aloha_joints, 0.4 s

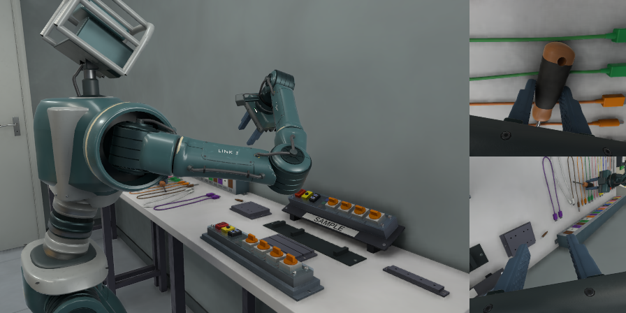R joints 76 34 -47 98 -75 86 -117, 459 -51 1150, 0 71 -70, -1 70 71, 50. L joints 88 70 -107 58 -79 73 60, 450 597 869, 1 -2 -100, 96 -27 2, 32. Torso joints 396. Base. Camera -197 -939 1288, 56 81 -18, 82 -57 -1
[1.532, 1.226, -1.876, 1.014, -1.378, 1.267, 1.053, 0.29, 1.330, 0.602, -0.818, 1.716, -1.307, 1.503, -2.044, 0.45, 0.396, 0.000, 0.000, 0.000]

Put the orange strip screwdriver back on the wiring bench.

[1.532, 1.226, -1.876, 1.014, -1.378, 1.267, 1.053, 0.45, 1.330, 0.602, -0.818, 1.716, -1.307, 1.502, -2.043, 0.45, 0.396, 0.000, 0.000, 0.000]
